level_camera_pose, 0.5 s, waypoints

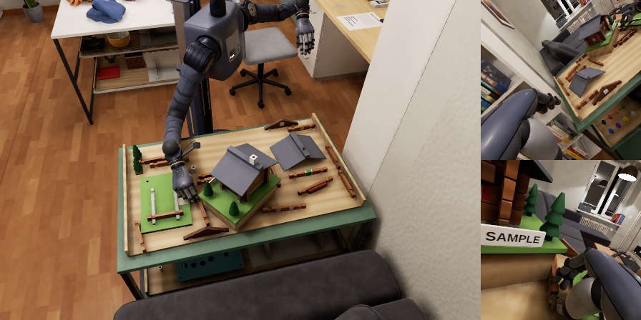R -182 1110 805, 39 87 -30, 10 -37 -93, 15, tips 15 32 125, 24 63 126, 6 61 126, -10 40 66, -21 39 60. L 287 869 1514, 2 97 -26, -8 26 96, 96, tips 15 12 123, 21 -106 124, 4 -106 125, -13 -107 122, -28 -104 102. Base. Camera 1144, 0 74 67, 100 1 0
R455777451539587470510463407015t500500500i500500500m500500500r500500500l500500500 L572717628502597474492526596096t500500500i500500500m500500500r500500500l500500500 B500500500

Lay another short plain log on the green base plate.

R452778458539587470510464407000t500507498i499495499m500496499r500500494l500500496 L572717628503597474491526596096 B500500499
